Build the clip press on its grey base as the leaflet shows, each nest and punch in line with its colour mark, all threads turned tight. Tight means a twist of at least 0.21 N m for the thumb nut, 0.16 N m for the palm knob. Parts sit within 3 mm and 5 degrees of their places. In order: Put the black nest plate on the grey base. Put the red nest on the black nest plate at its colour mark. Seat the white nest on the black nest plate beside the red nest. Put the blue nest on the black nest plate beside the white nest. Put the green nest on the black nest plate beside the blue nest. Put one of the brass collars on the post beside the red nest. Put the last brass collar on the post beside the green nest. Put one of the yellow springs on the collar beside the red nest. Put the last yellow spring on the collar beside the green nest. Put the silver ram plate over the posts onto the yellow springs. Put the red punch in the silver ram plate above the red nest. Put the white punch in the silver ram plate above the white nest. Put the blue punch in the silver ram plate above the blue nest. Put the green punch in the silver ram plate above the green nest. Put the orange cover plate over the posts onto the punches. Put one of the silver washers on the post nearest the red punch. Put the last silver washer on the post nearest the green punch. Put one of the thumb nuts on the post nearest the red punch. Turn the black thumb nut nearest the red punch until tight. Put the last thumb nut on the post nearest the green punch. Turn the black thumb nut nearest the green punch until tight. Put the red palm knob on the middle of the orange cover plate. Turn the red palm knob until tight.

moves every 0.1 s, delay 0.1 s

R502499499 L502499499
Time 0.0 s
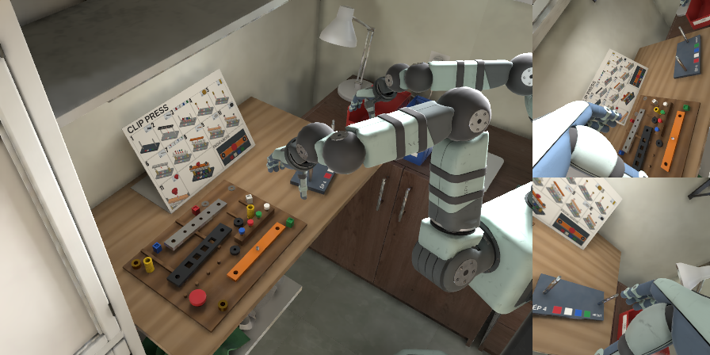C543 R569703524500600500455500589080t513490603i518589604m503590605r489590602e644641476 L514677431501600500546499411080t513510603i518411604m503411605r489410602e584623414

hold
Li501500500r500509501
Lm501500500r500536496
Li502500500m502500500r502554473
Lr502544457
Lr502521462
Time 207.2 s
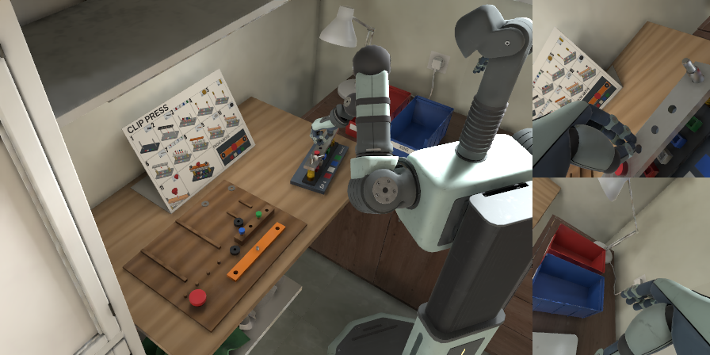C543 R670698565500600500471500596080t513490603i518589604m503590605r489590602e723661498 L545747549500600495590498456000t513466603i520457605m505456604r492466551e562647496

Lt500497501r500500503
Lt500498500i499502500m500501500
Lt501492497i499504498m499504498r500500499
Lt501488496i498506498m499506497r500500497
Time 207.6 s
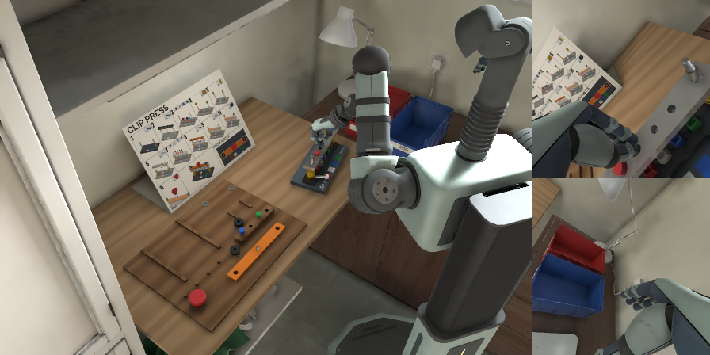C543 R670698565500600500471500596080t513490603i518589604m503590605r489590602e723661498 L545747549500600495590498456000t513466605i520458606m506457606r491466555e562647496

Lt501489496m499505497
Lt500495499i499502499m500502499
Lt500501500i500498500m500497500
Lt500510500i501490501m501489500r500500502
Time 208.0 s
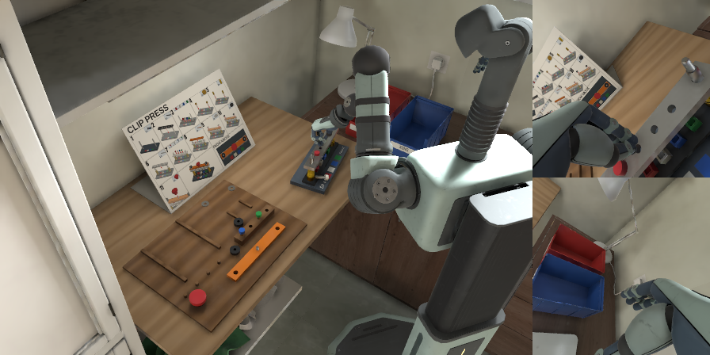C543 R670698565500600500471500596080t513490603i518589604m503590605r489590602e723661498 L545747549500600495590498456000t512464604i520459605m505459605r491466553e562647496

Lt500515500i501483501m500485500r500500503
Lm500486501
Li500488499
Li500494499m500496500
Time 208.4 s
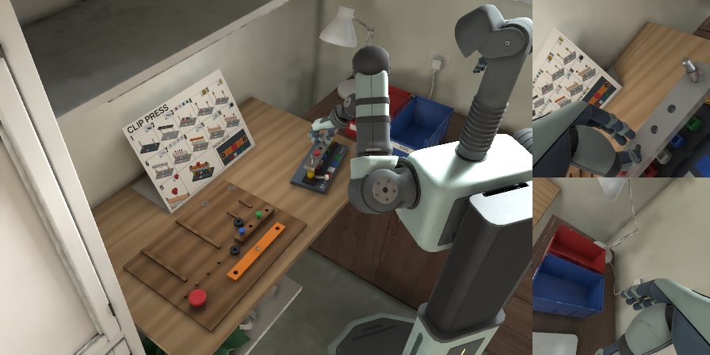C543 R670698565500600500471500596080t513490603i518589604m503590605r489590602e723661499 L545747549500600495590498456021t512478605i520445606m505443605r491467555e562647496

hold
hold
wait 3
L500496498499501501500t500499500i500501500m500501500
L501492497498503501500
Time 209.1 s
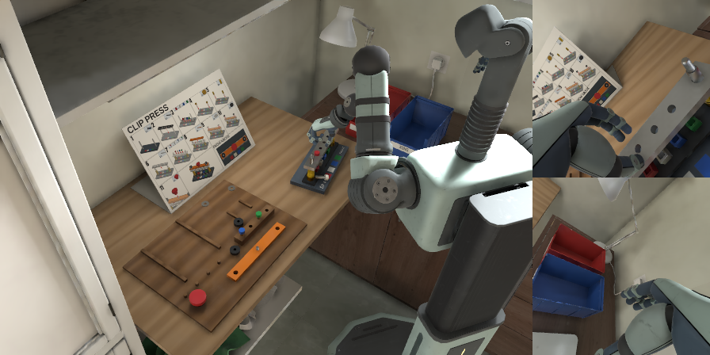C543 R670698565500600500471500596080t513490603i518589604m503590605r489590602e723661499 L545747549500600495590498456026t512480605i520441606m505441605r491466556e562647496

L503490495496507503500
L505491493495510505500t500501500e506495496
L506492491493513507500t500501500e507497497
L507494491492514507500i500499500m500499500e506499498
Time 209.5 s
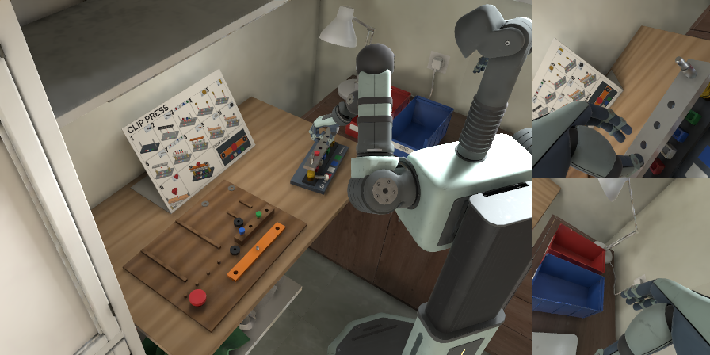C543 R670698565500600500471500596080t513490603i518589604m503590605r489590602e723661498 L546744547494599490585500448025t512479605i520442606m505442605r491466556e564644494

L507495491491515508500e504500499
L508496490491516508500e502500501
L508496490491515508500e501500501
L507496490492515508500e502501501
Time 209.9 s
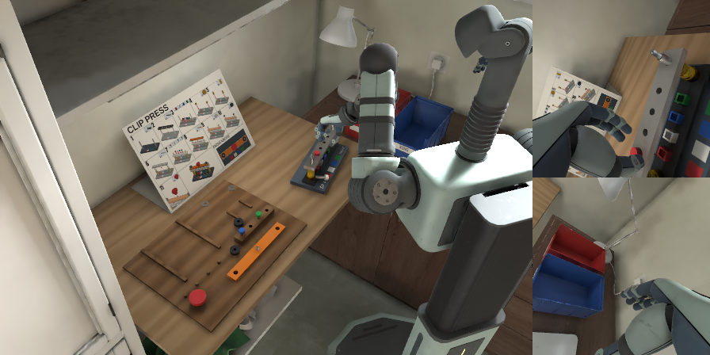C543 R670698565500600500471500596080t513490603i518589604m503590605r489590602e723661499 L550742543478596480570501429027t512480605i520441606m505441605r491466556e566643493

L507497490492515508500e506500499
L508496490493515509500e508500499
L508496489494515510500e507501500
L508496490496515510500e505502502
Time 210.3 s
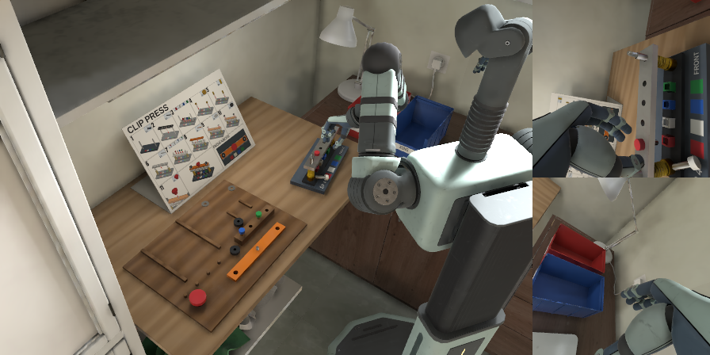C543 R670698565500600500471500596080t513490603i518589604m503590605r489590602e723661499 L552740540464590476555500417027t512480605i520441606m505441605r491466556e568643493

L508496489496515511500e505503502
L508497489496515511500t500501500e505505503
L508497489496515511500e505505503
L507497490496515510500e504505504
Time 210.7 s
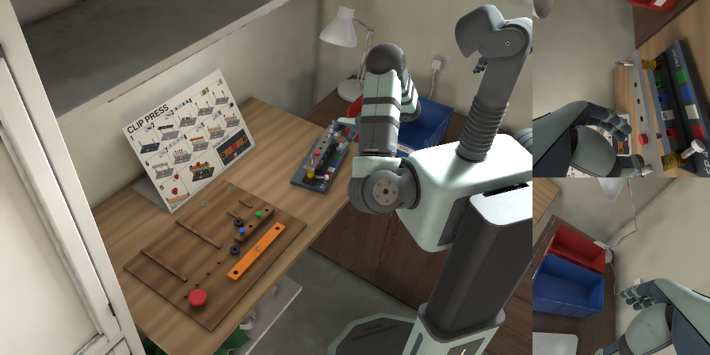C543 R670698565500600500471500596080t513490603i518589604m503590605r489590602e723661499 L555738536446582481535502406027t512480605i520441606m505441605r491466556e570644493

L506500490497513509500e502508507
L504506491497510507500e501512510
L501514494498506505500e502517513
L498521497499503502500e502522515
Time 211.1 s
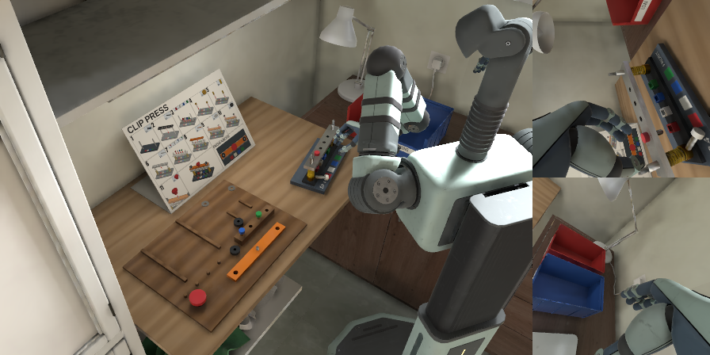C543 R670698565500600500471500596080t513490603i518589604m503590605r489590602e723661499 L557739533432572489516500401027t512481605i520441606m505441605r491466556e571649497

L497526498500501501500e502524516
L496527498
L496527498e502525514
L496528498e499526514
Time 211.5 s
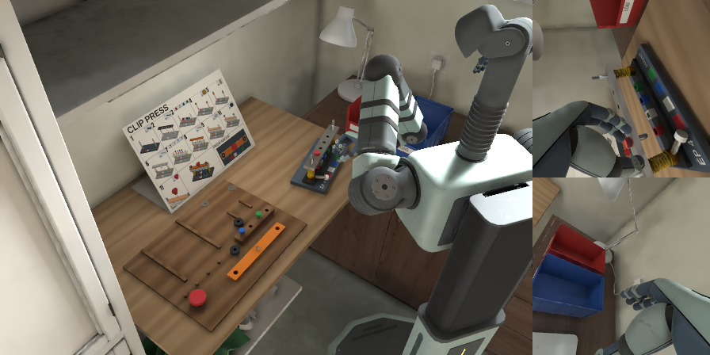C543 R670698565500600500471500596080t513490603i518589604m503590605r489590602e723661499 L556749532430571490514500401027t512481605i520441606m505441605r491466556e572656502

L496527498
L496525498
L497518498
L498512498
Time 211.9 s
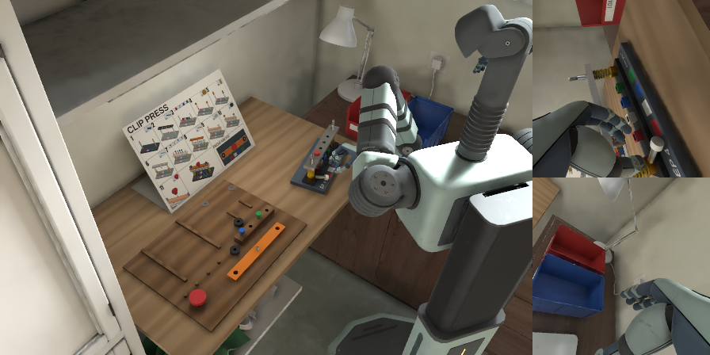C543 R670698565500600500471500596080t513490603i518589604m503590605r489590602e723661499 L555761532430571490514500401027t512481605i520441606m505441605r491466556e573668507

hold
hold
hold
L499501499
L497503499
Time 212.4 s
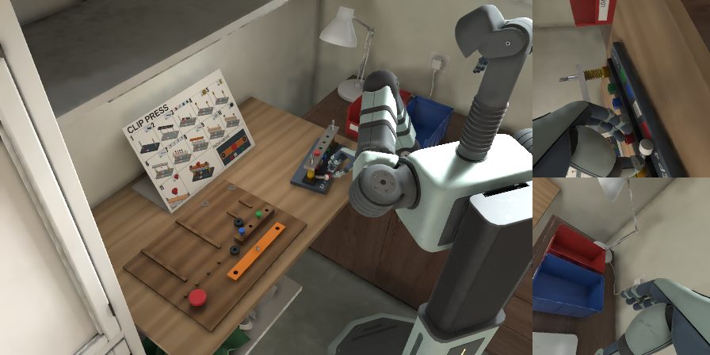C543 R670698565500600500471500596080t513490603i518589604m503590605r489590602e723661499 L554763532430571490514500401027t512481605i520441606m505441605r491466556e573670508

L496504499500500499500
L496504499
L496504498
L496504498
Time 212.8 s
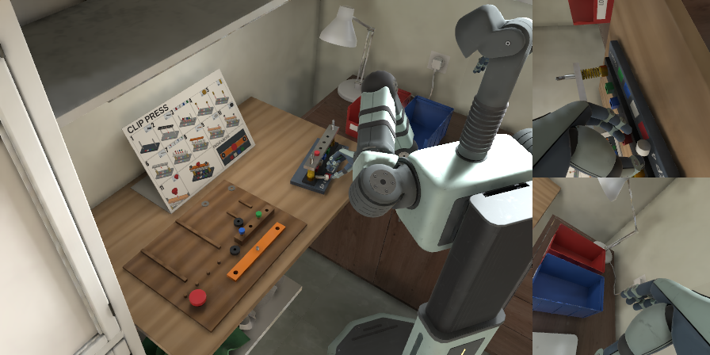C543 R670698565500600500471500596080t513490603i518589604m503590605r489590602e723661499 L553765532431572490514500401027t512481605i520441606m505441605r491466556e573671508

L496505498
L496505499
L496504499
L496504499
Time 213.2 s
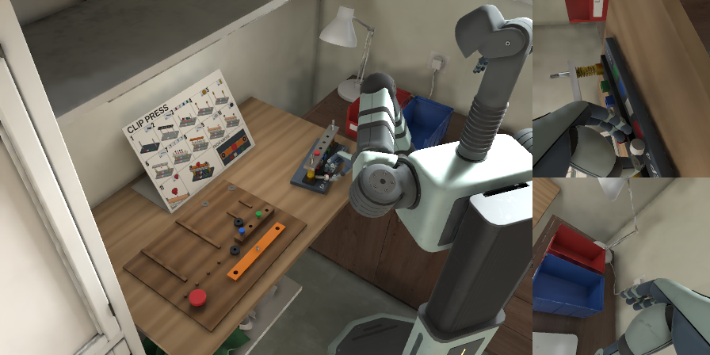C543 R670698565500600500471500596080t513490603i518589604m503590605r489590602e723661499 L552767532431572490514500401027t512481605i520441606m505441605r491466556e572672509

L496504498
L496504498
L496504498
L497504498i500499500
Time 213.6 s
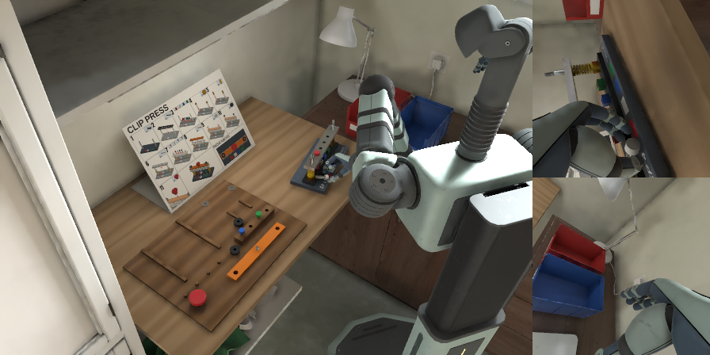C543 R670698565500600500471500596080t513490603i518589604m503590605r489590602e723661499 L550769532431572490514500401027t512481605i520441605m505441605r491466556e572674509

L499500499
L500499499
Li501498500
hold
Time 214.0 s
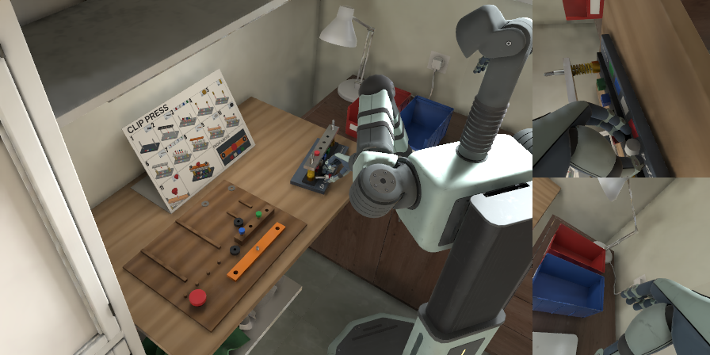C543 R670698565500600500471500596080t513490603i518589604m503590605r489590602e723661499 L550769532431572490514500401027t512481605i520441605m505441605r491466556e572674509

L500500498
hold
Lt501499500i500500501
Li500501500
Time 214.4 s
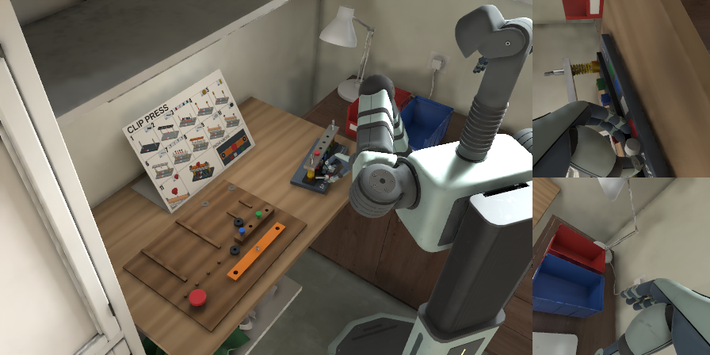C543 R670698565500600500471500596080t513490603i518589604m503590605r489590602e723661499 L550769532431572490514500401027t513481605i520441606m505441605r491466556e572674509

L499500497t500498500m500501500
Lt500495500i500504500m500505500
L499500498499500500500t500495500i500505500
Lt500495500i500505500m500505500
Lt500496500i500506500m500505500
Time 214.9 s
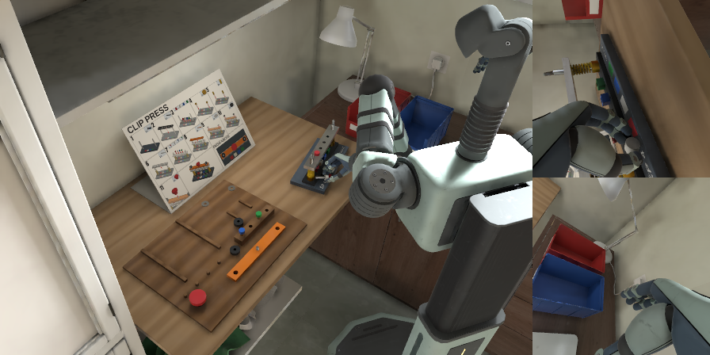C543 R670698565500600500471500596080t513490603i518589604m503590605r489590602e723661499 L550769531431571489514499401018t513476605i520444605m505446605r491466556e572674509

Lt500496500i500505500m500505500
Lt500496500i500506500m500505500
Lt500497499i500502499m500501499
Lt501490497i500505498m500504498r500500499
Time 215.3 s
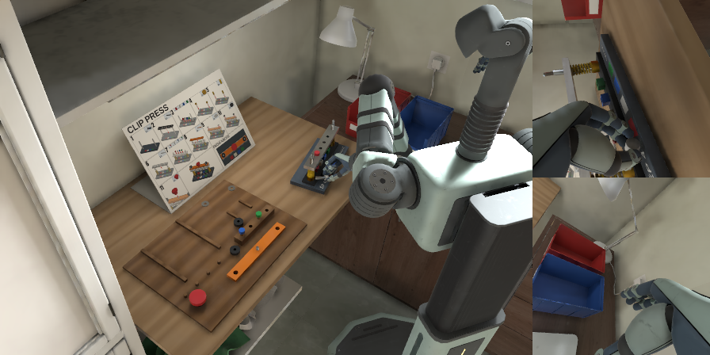C543 R670698565500600500471500596080t513490603i518589604m503590605r489590602e723661499 L550769532431571489514499401012t513474605i520448606m505449606r491466556e572674509

Lt502483493i499507497m499507496r500500497
Lt501486495i499505498
Lt501488496
Lm500508497r500500498
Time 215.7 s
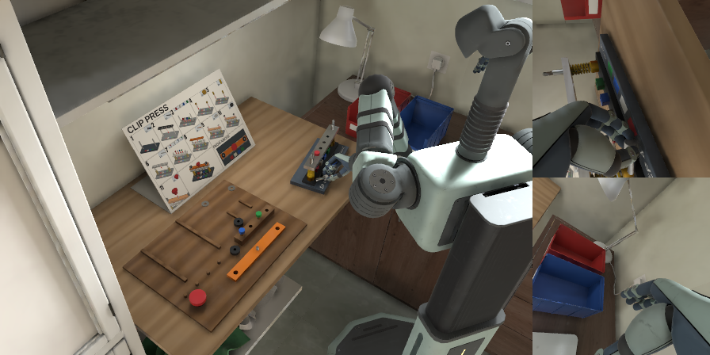C543 R670698565500600500471500596080t513490603i518589604m503590605r489590602e723661499 L550769531431572489514499401008t513470604i519450605m504449605r491466553e572674509

Lr500500498
Lt500489497r500500498
hold
L500499499m500508496r500500498
L501497498t500488495i500504499m500510495
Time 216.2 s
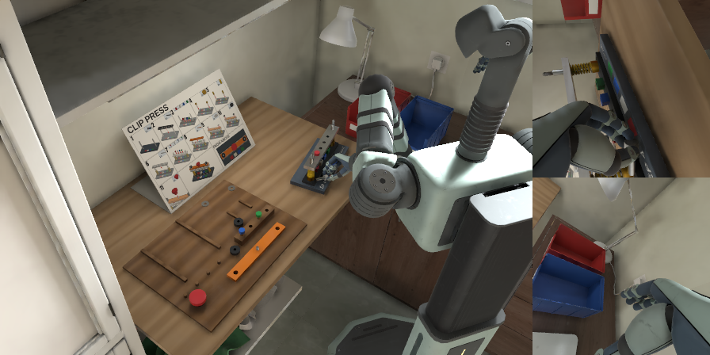C543 R670698565500600500471500596080t513490603i518589604m503590605r489590602e723661499 L550769531431572489514499401007t513470604i519451604m505449606r492466551e572674509

L502495497t500490496i500502500r500499498
L503492496t499491497i500503500
L505491495t500496499i500501500m500504499r500499499
L506489496t501498500r500499499
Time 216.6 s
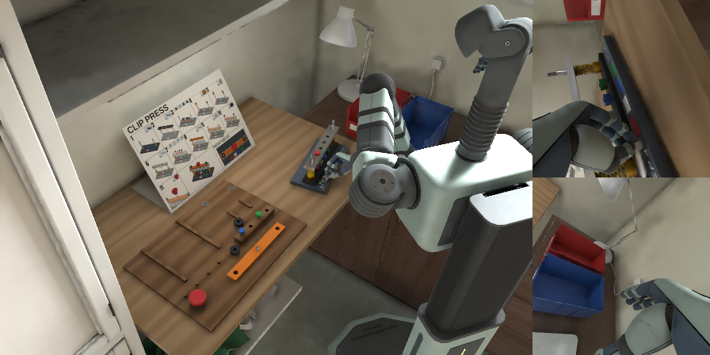C543 R670698565500600500471500596080t513490603i518589604m503590605r489590602e723661499 L552766531431572489514499401000t513463601i519454604m505456602r491466548e572671508

L505490496t501496498i500503499m500501500r500499499
L503493497t499506503i501499501m501498502r500501508
Lt499503503i501501501m501501502
Li500502501
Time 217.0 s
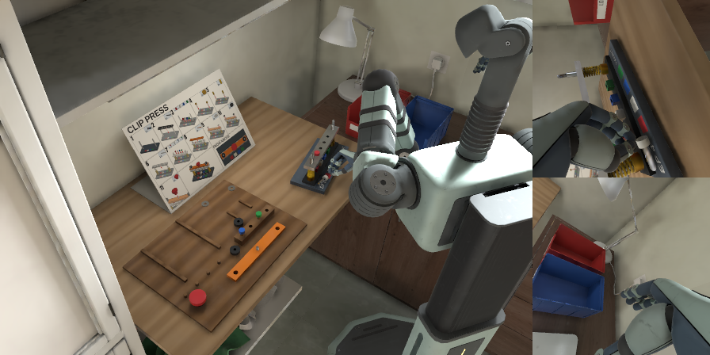C543 R670698565500600500471500596080t513490603i518589604m503590605r489590602e723661499 L554763530431572489514499401000t513463602i520454604m505455603r492465549e573669507

Lt500498501i500504500m500504500r500500502
Lt500499500i500499501
Lt500510502i501486503m499507493
Lt500520503i498470503m499512478
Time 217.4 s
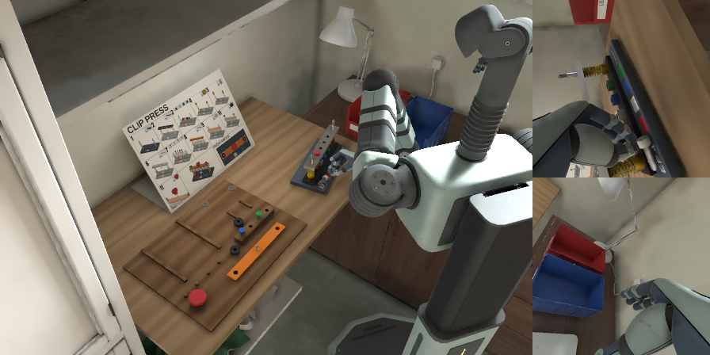C543 R670698565500600500471500596080t513490603i518589604m503590605r489590602e723661499 L554763530431572489514499401000t513466605i520456605m505457605r492466556e573669507

Lt499535500i496465500m499508465
Lt501536497i493470496m500499466
Lt500526496i494482496m501496481
Li496491497
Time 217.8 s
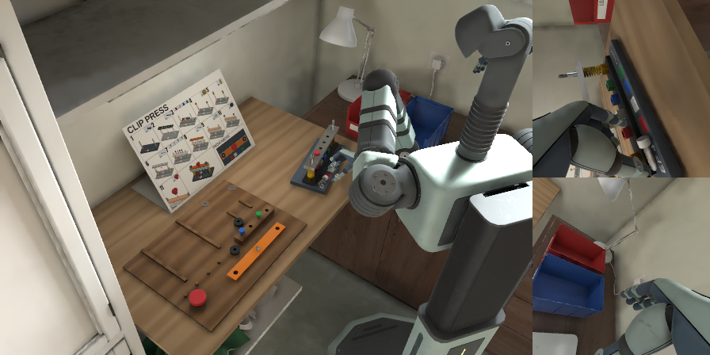C543 R670698565500600500471500596080t513490603i518589604m503590605r489590602e723661499 L554763530431572489514499401040t512497607i517420607m504467570r492466556e573669507

Lm501499498
hold
hold
Lt500497501i499503501
Lt500493501i499507501
